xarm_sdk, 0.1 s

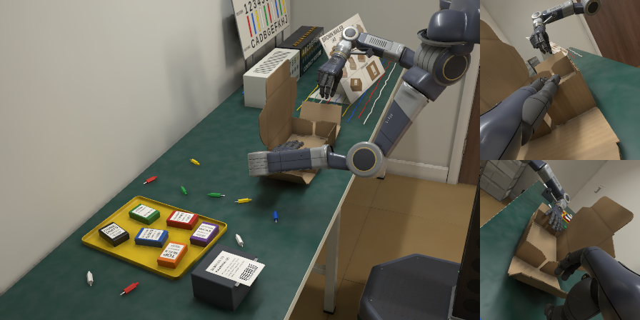R 485 -222 122, 11 26 -96, 16 95 28, 46, tips 15 16 125, 24 78 126, 6 77 125, -10 40 66, -21 39 60. L 479 170 8, -11 -45 -89, -8 89 -44, 29, tips 55 -104 74, 27 -143 97, 5 -153 102, -17 -145 97, -40 -123 85. Base. Camera -7 1482 858, 40 -77 -50, -90 -43 -5
right.set_servo_cartesian([484.6, -222.3, 121.6, 163.7, 3.7, 169.2])
right.set_gripper_position(408)
right.move_thumb(15.2, 16.2, 124.8)
right.move_index(23.6, 77.7, 125.8)
right.move_middle(6.3, 76.8, 125.5)
right.move_ring(-9.8, 40.1, 66.1)
right.move_little(-21.3, 39.1, 59.6)
left.set_servo_cartesian([478.8, 170.4, 7.9, -153.5, -7.9, -178.5])
left.set_gripper_position(259)
left.move_thumb(55.3, -103.9, 74.1)
left.move_index(26.7, -143.3, 96.7)
left.move_middle(4.5, -153.0, 101.9)
left.move_ring(-17.5, -145.0, 97.4)
left.move_little(-40.0, -122.8, 85.1)
base.move(0.0, 0.0, 0.0)

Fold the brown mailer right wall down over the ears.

right.set_servo_cartesian([478.9, -253.5, 99.8, 164.7, 0.2, 168.3])
right.set_gripper_position(290)
right.move_thumb(16.2, 27.2, 122.8)
right.move_index(23.6, 69.7, 124.8)
right.move_middle(6.3, 69.8, 123.5)
right.move_ring(-9.8, 40.1, 64.1)
right.move_little(-21.3, 39.1, 57.6)
left.set_servo_cartesian([476.3, 169.8, 1.1, -154.0, -9.1, -178.6])
left.set_gripper_position(267)
left.move_thumb(54.3, -102.9, 76.1)
left.move_index(27.1, -142.7, 97.1)
left.move_middle(4.6, -153.2, 101.7)
left.move_ring(-17.3, -144.9, 97.8)
left.move_little(-40.1, -120.5, 88.0)
base.move(-0.1, 0.2, 0.0)
